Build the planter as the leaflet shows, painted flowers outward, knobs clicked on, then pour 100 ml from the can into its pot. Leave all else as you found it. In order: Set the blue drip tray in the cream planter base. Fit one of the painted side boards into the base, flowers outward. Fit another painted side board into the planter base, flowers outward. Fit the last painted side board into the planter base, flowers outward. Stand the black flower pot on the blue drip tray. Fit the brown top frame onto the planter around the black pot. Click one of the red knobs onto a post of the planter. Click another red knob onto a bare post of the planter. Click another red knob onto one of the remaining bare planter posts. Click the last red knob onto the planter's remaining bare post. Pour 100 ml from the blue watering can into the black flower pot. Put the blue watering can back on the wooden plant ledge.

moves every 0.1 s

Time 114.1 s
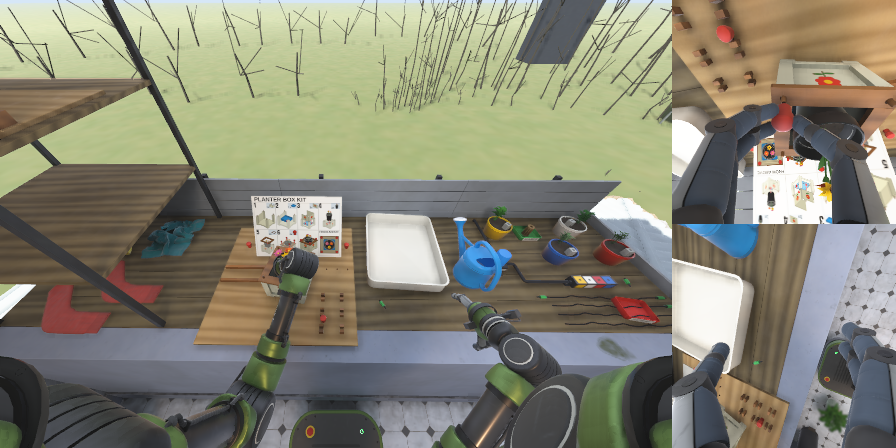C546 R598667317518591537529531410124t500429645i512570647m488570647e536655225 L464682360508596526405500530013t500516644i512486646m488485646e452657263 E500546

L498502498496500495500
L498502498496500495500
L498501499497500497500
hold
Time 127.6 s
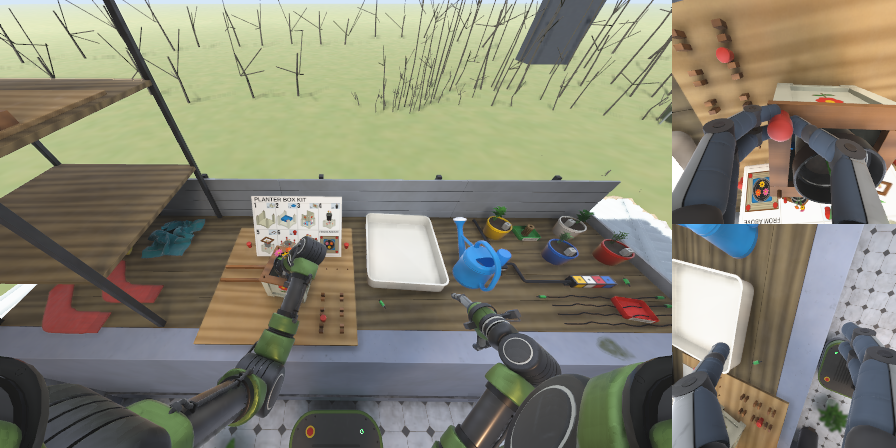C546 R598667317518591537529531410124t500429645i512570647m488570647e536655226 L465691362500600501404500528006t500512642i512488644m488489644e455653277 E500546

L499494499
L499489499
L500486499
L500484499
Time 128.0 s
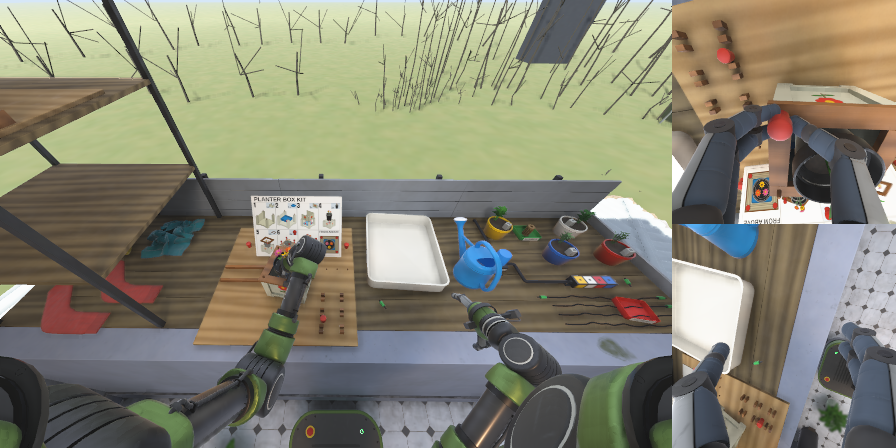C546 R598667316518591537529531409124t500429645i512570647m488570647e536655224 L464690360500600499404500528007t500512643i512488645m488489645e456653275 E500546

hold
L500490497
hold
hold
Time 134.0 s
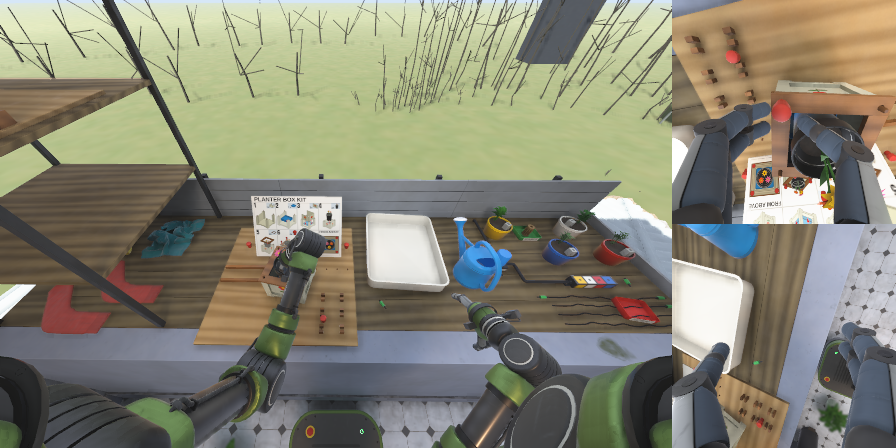C546 R598667317518591537529531410124t500429645i512570647m488570647e536655225 L465681360500600500404500528029t500523645i512477647m488478646e456652277 E500546

Lm500504501
Lt500495500i500506500m500504500
Lt500494500i500506500m500506500
Lt500494500i500506500m500506500
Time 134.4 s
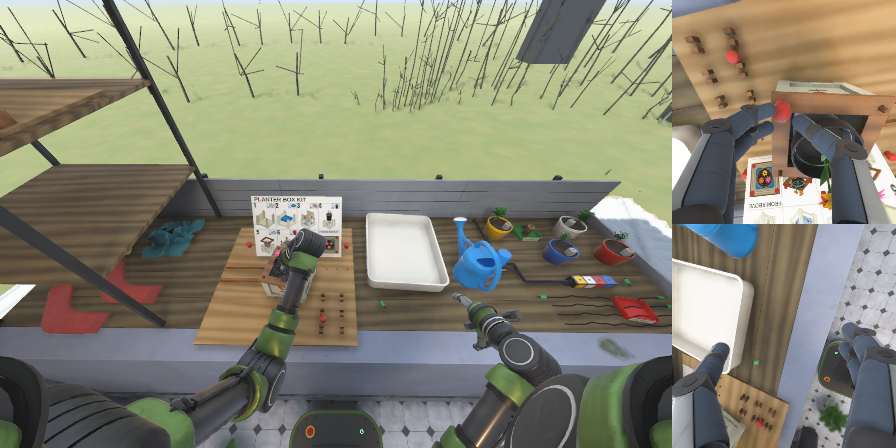C546 R598667317518591537529531410124t500429645i512570647m488570647e536655225 L465681360500600500404500528017t500517646i512484647m488483647e456652277 E500546

Lt500494500i500506500
Lt500494500i500506500m500506500
L500500498t500494500i500506500m500506500
Lt500494500i500506500m500506500
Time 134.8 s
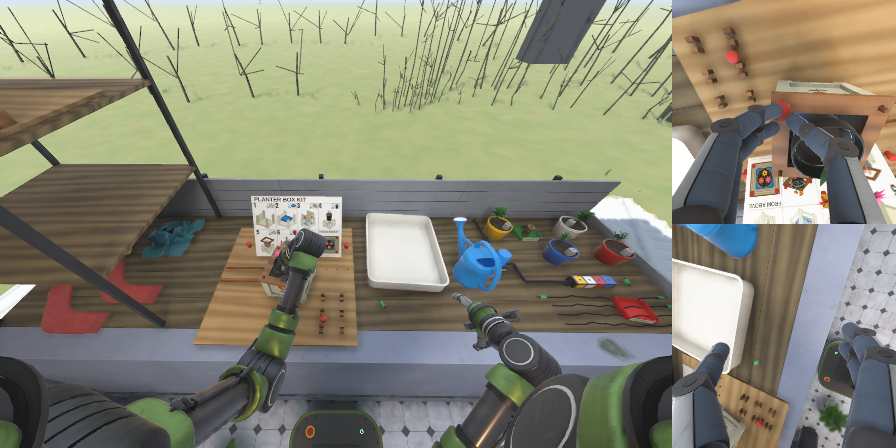C546 R598667317518591537529531410124t500429645i512570647m488570647e536655225 L465682360500600500404500528003t500510646i512490647m488489647e456652277 E500546

Lt500494500i500506500m500506500
Lt500498499i500502499m500503499
Lt500492496i500506497m500506497
Lt500484492i500513494m500513494
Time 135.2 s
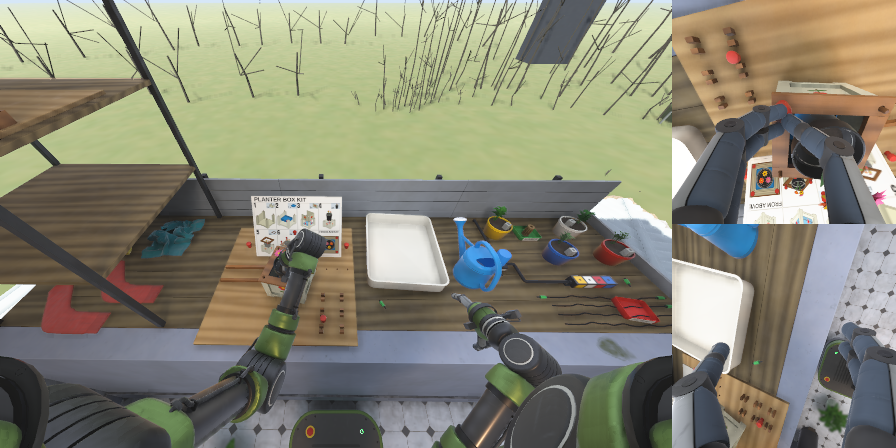C546 R598667317518591537529531410124t500429645i512570647m488570647e536655225 L465682360500600500404500528000t500506645i512495646m488494646e456653277 E500546

Lt500477487i500518491m500518491
Lt500480488
Lt500487493i500511495m500510495
Lt500495497i500505498m500505498
L499501499t500501500i500501500m500499500
L499503499t500502501i500499501m500498501
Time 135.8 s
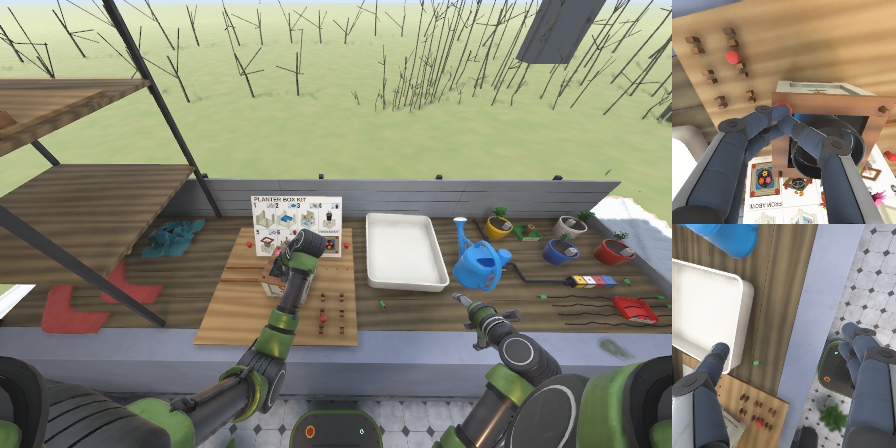C546 R598667317518591537529531410124t500429645i512570647m488570647e536655225 L465682360500600500404500528000t500503644i512497646m488496645e456653277 E500546

L499505499t500501500i500499500
L500506499
L500507499
L500509499t500497499i500502500m500502500
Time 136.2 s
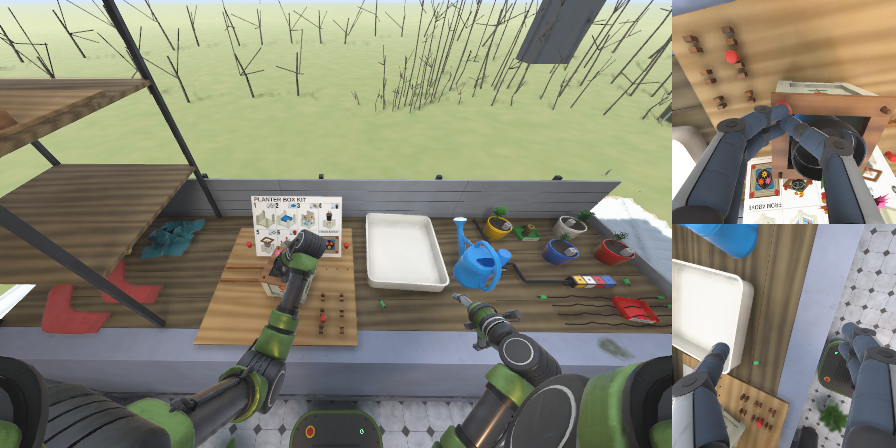C546 R598667317518591537529531410124t500429645i512570647m488570647e536655225 L465683361500600500404500528000t500504644i512496645m488496645e456653277 E500546

L500510499i500502500
L500512499
L499514499
L499515499
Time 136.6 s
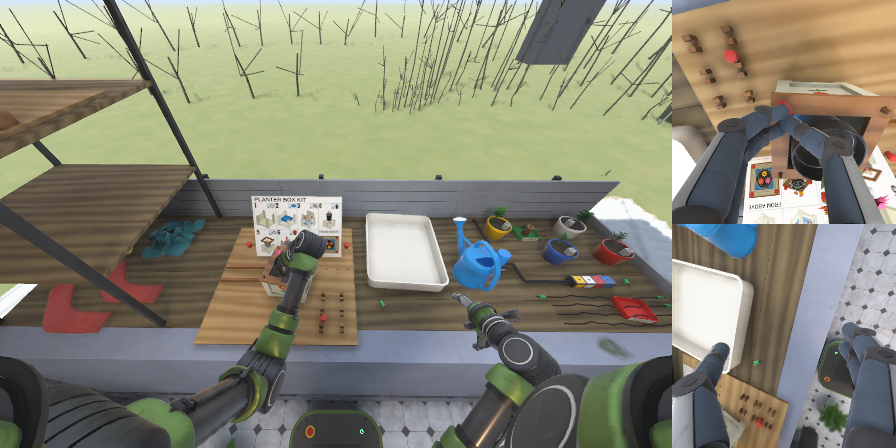C546 R598667317518591537529531410124t500429645i512570647m488570647e536655226 L465683362500600501404499528000t500504644i512497646m488496645e456653278 E500546

hold
hold
hold
L499509499t500498500i500501500m500500499
L499503499t500507501i500492501m500492501
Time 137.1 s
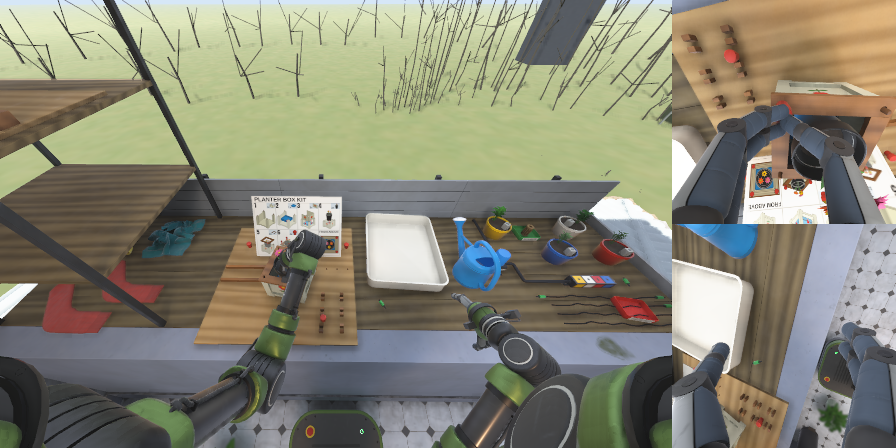C546 R598667317518591537529531410124t500429645i512570647m488570647e536655226 L464683362500600501404499528000t500504644i512496645m488496645e456653278 E500546

L499499499t500516501i500484501m500484501
L500497499t500519502i500481501m500483502
Lt500515501i500479502m500480503
Lm500489501
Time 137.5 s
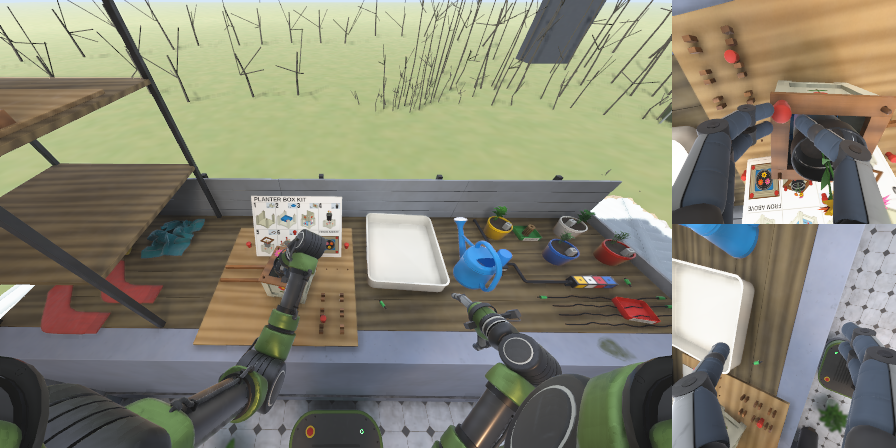C546 R598667317518591537529531409124t500429645i512570647m488570647e536655224 L465683360500600500404500528027t500522645i512478646m488479647e456653276 E500546

Lt500503500i500495500m500496500
L500500498i500500501
L499505499i500502500
L499510500
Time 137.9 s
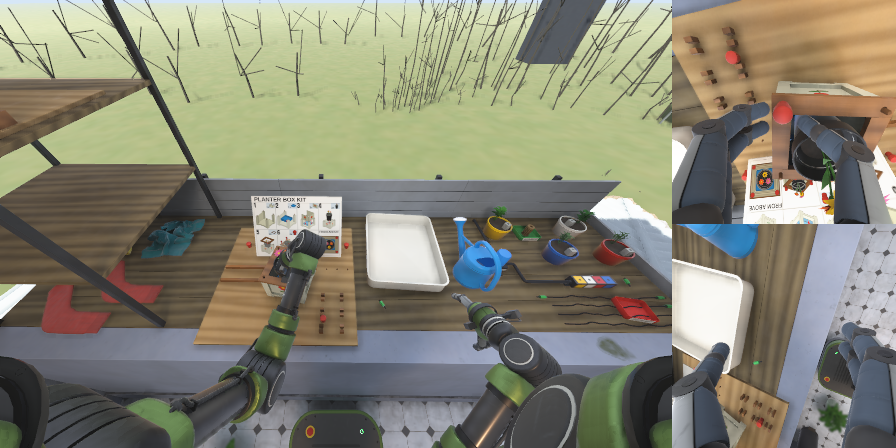C546 R598667317518591537529531410124t500429645i512570647m488570647e536655225 L465683360500600500404500528031t500524645i512476647m488476646e456653277 E500546

L499513500i500501500
L499512499
L500510499
L500507498
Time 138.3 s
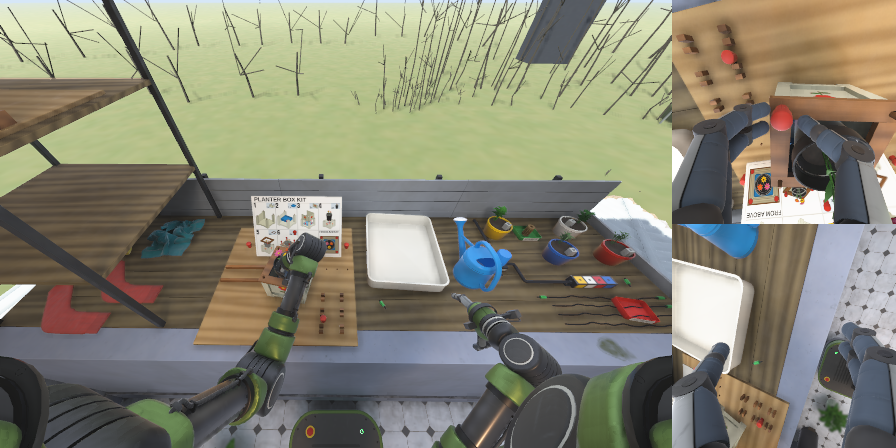C546 R598667317518591537529531410124t500429645i512570647m488570647e536655225 L465687360500600500404500528030t500524645i512477647m488476646e456653276 E500546

hold
hold
L499500499
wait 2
Lt500495500i500505500m500505500
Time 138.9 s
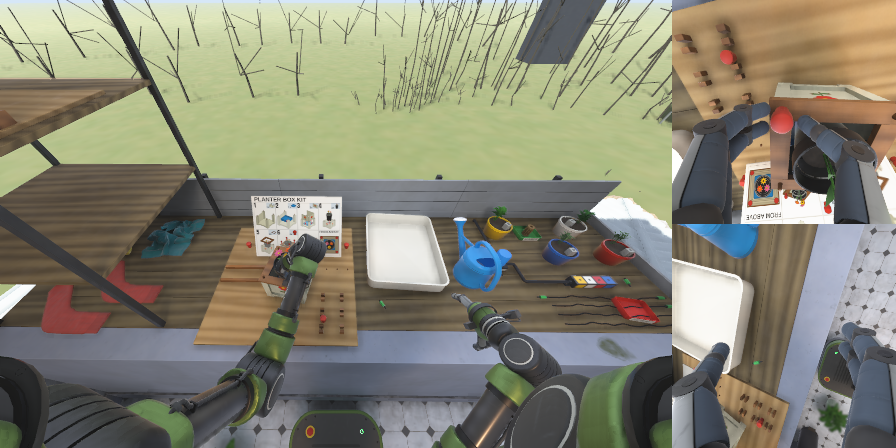C546 R598667317518591537529531410124t500429645i512570647m488570647e536655225 L465688360500600500404500528030t500524645i512477647m488476646e456653276 E500546

hold
Li500505500
Lt500495500i500505500m500505500
Lt500495500i500505500m500505500
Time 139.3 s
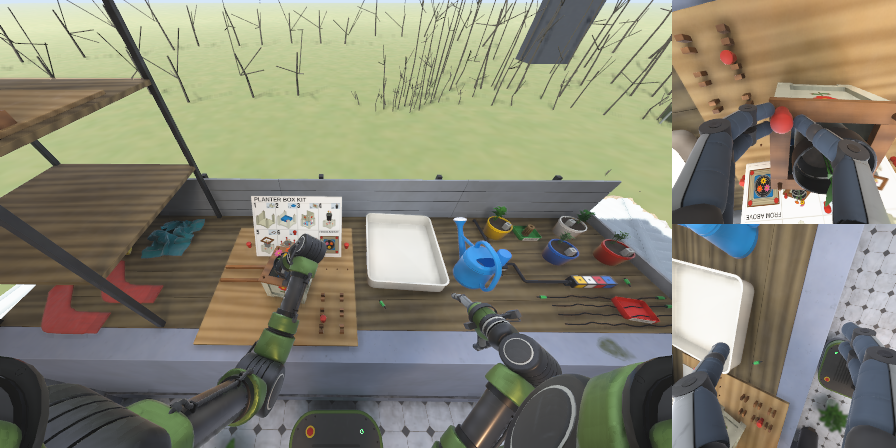C546 R598667317518591537529531410124t500429645i512570647m488570647e536655225 L465688360500600500404500528020t500519645i512482647m488481647e456653276 E500546

Lt500495500i500505500m500505500
Lt500496499i500504499m500503499
Lt500486493i500511495m500511495
Lt500477488i500518492m500518492
Lt500475487i500520491m500520492
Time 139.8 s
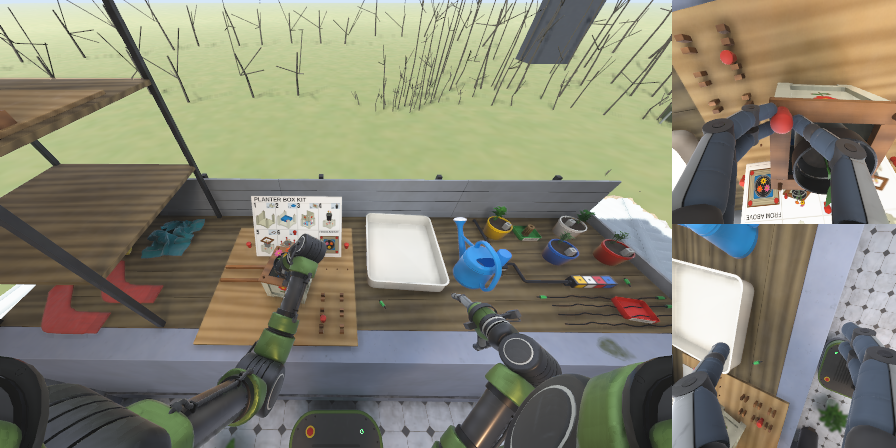C546 R598667317518591537529531410124t500429645i512570647m488570647e536655225 L465688360500600500404500528014t500516645i512484646m488484646e456653276 E500546

Lm500520492
Li500520491
hold
hold
L500498499
L500497499
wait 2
L500498499t500482492i500515494m500515494
L500497499t500494497i500505498m500505498
L500487498501500500500t500501500i500499500m500499500
L503476495502501499500t500502500i500498500m500498500
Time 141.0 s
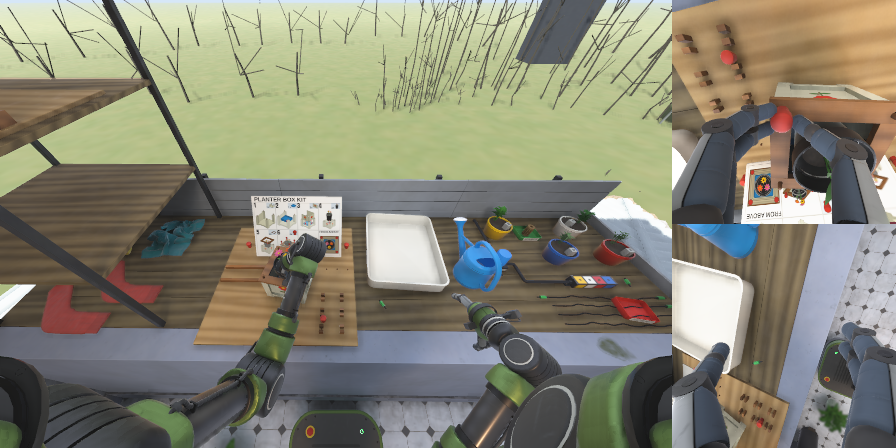C546 R598667316518591537529531410124t500429645i512570647m488570647e536655225 L465686360500600500404500528017t500517645i512483647m488483646e456653275 E500546

L516470483509503497500t500503500i500497500m500497500
L531476468516505495500t500504500i500496500m500496500
L544490454521507493500t500511500i500489500m500489500
L549507449521507492500t500510500i500490500
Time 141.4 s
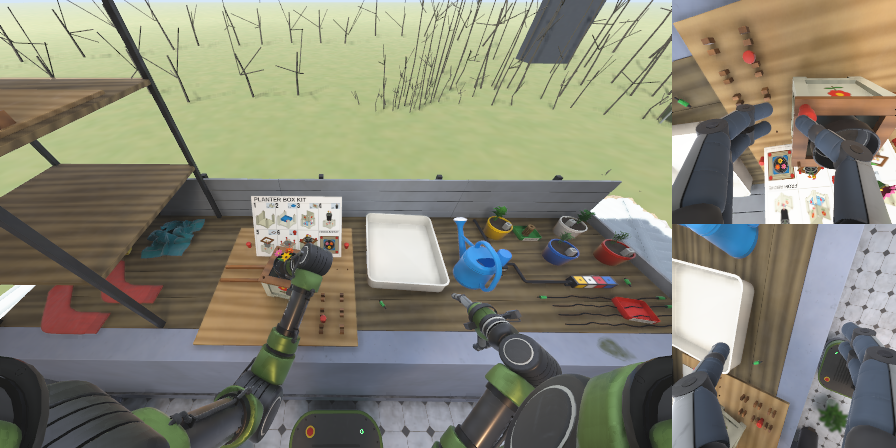C546 R598667316518591537529531409124t500429645i512570647m488570647e536655224 L472680353504599513405500532025t500521645i512479646m488479646e455656266 E500546

L543532456515505494500t500508501i500492500
L534555466t500504501
L525569476503500498500i500498500
L519573482t500501500
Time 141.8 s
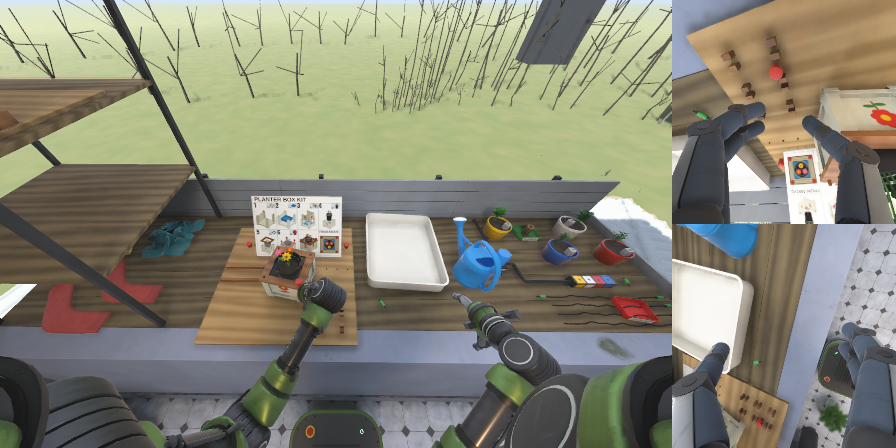C546 R598667317518591537529531410124t500429645i512570647m488570647e536655225 L485695342509596526407500536041t500529646i512471647m488471646e450659252 E500546

L513562487
L508548491
L503529494
hold
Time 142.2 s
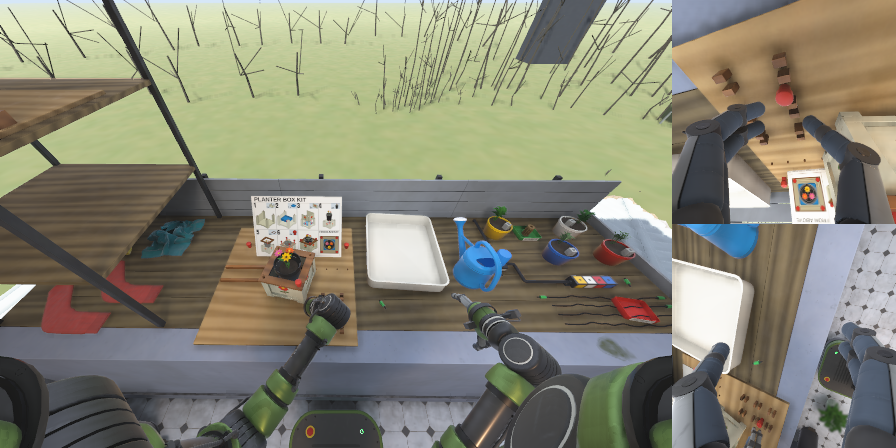C546 R598667317518591537529531409124t500429645i512570647m488570647e536655225 L488709339510596526407500535041t500530645i512471647m488471646e449659248 E500546

hold
hold
hold
hold
L500509499
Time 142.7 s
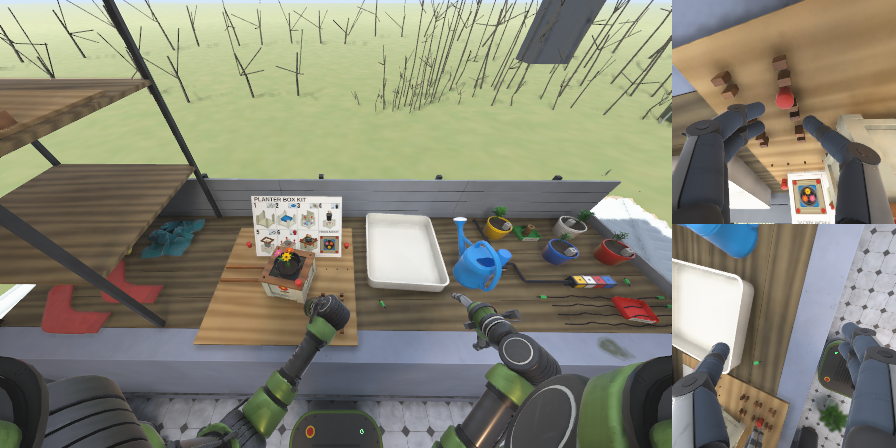C546 R598667317518591537529531410124t500429645i512570647m488570647e536655225 L488711339510596526407500536041t500530645i512471647m488471646e448659248 E500546

L500519499
L499527499
L499528499500499500500
L499521499
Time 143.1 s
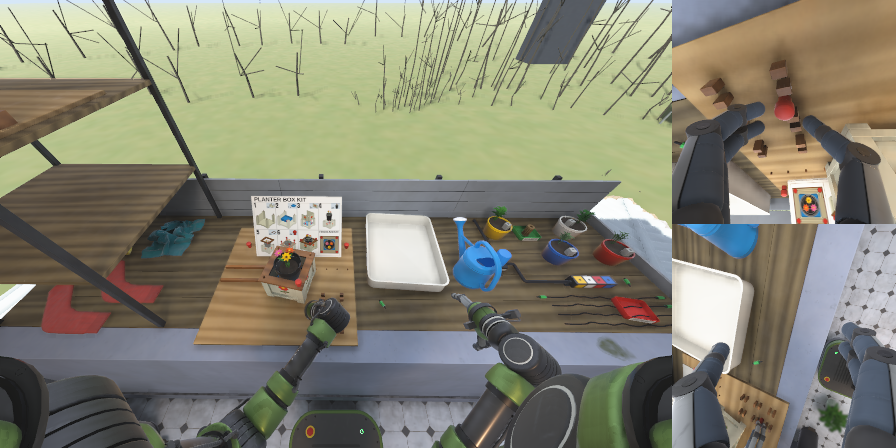C546 R598667317518591537529531410124t500429645i512570647m488570647e536655225 L488716339510596526407500536041t500530645i512471647m488471646e449659248 E500546

hold
hold
hold
hold
Lt500496500i500504500m500504500
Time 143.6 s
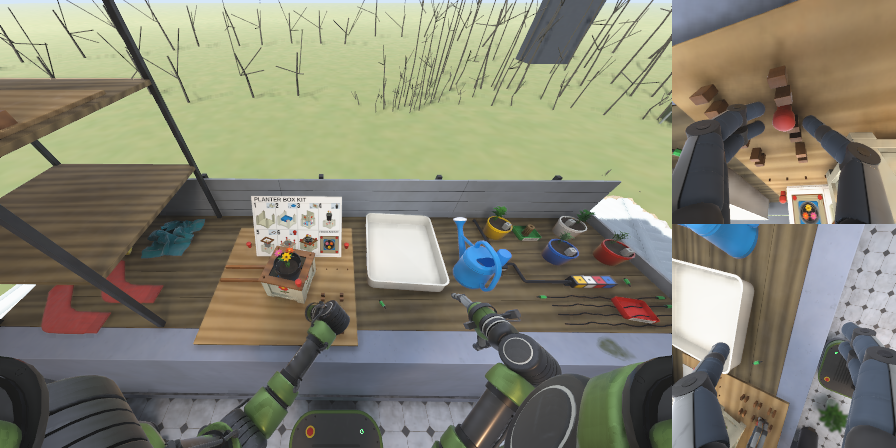C546 R598667317518591537529531410124t500429645i512570647m488570647e536655225 L488721339510596526406500535041t500530645i512471647m488471646e449659249 E500546

Lt500495500i500505500
Lt500495500m500504500
Lt500495500i500505500m500504500
Lt500495500i500505500m500504500
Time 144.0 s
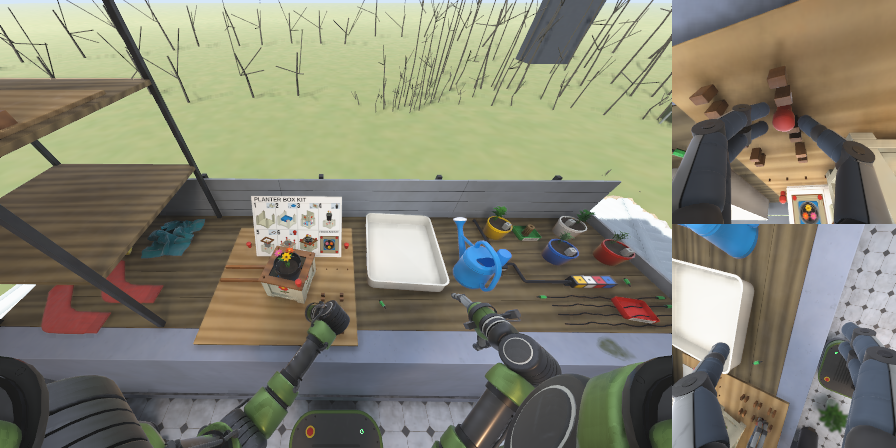C546 R598667317518591537529531410124t500429645i512570647m488570647e536655225 L488721339510596526406500535030t500524645i512477647m488476646e449659249 E500546

Lt500495500i500505500m500504500
Lt500495500i500505500m500504500
Lt500495500i500505500m500504500
Lt500495500i500505500m500504500
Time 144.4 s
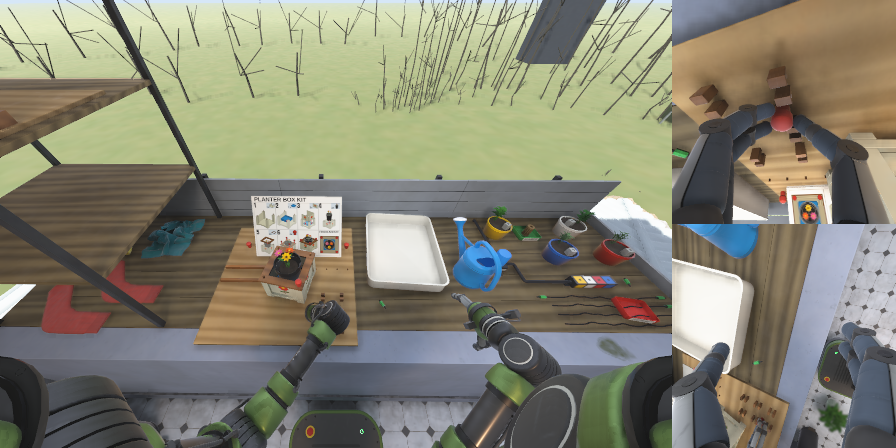C546 R598667317518591537529531410124t500429645i512570647m488570647e536655225 L488721339510596526406500535020t500518645i512482647m488480646e449659249 E500546

Lt500495500i500505500m500504500
Lt500501500i500501500m500501500
Lt500491496i500507497m500506498
Lt500481491i500514494m500514495
Lt500474486i500520491m500519492
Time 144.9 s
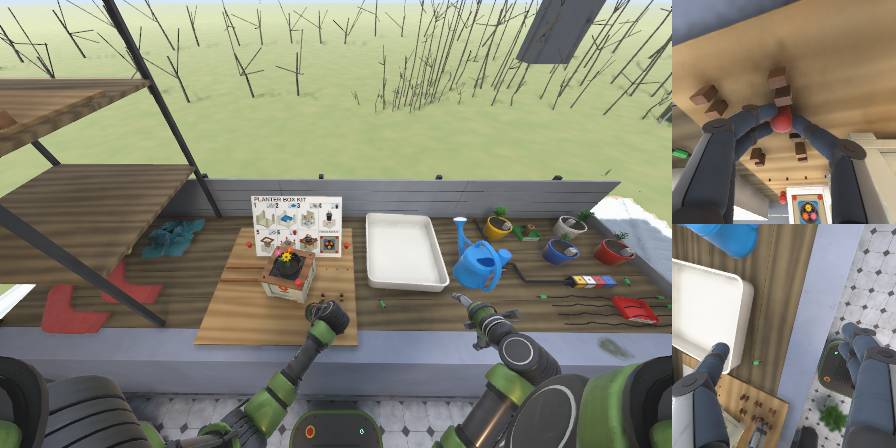C546 R598667317518591537529531410124t500429645i512570647m488570647e536655225 L488721339510596526406500535016t500516645i512484646m488482646e449659249 E500546

Lt500476488m500520492
hold
Lt500478489m500521491
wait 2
L498487499
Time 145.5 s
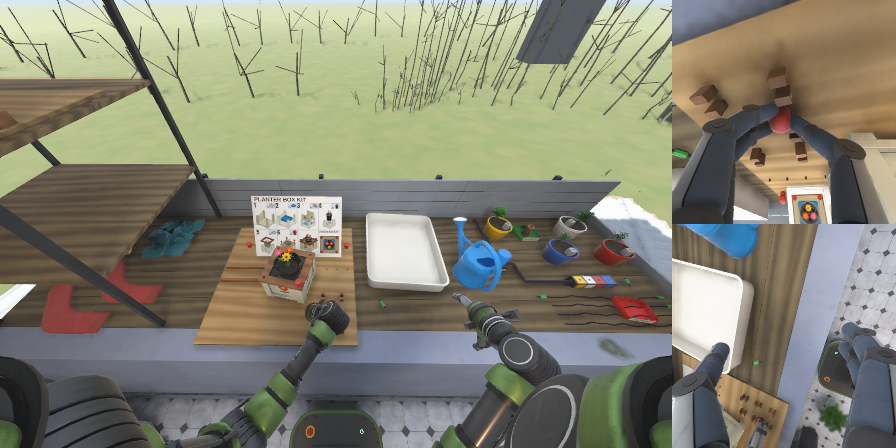C546 R598667317518591537529531410124t500429645i512570647m488570647e536655225 L488721339510596526406500535013t500514644i512485646m488482646e449659249 E500546

L497474500
L492455503500498500500
L487441506500496500500
L481430509500495500500
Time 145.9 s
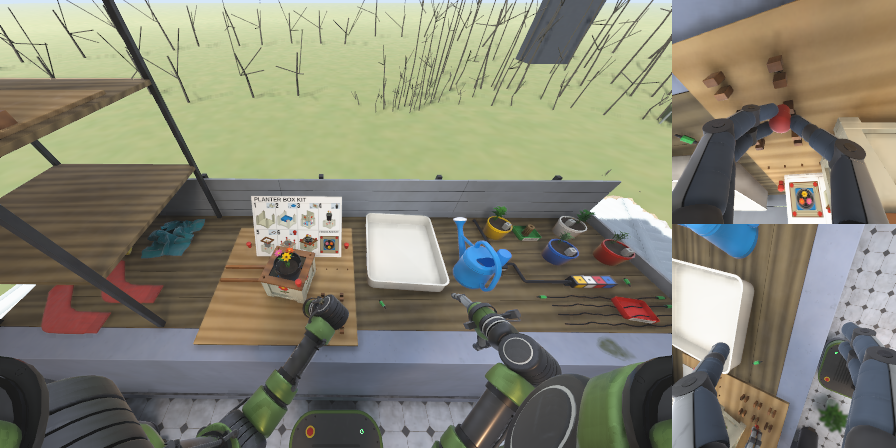C546 R598667317518591537529531410124t500429645i512570647m488570647e536655225 L486710340509596526406500533013t500514644i512485646m488482646e448659248 E500546

L476425511500494500500
L471424513500493500500
L465427516500493501500
L455437521500492501500
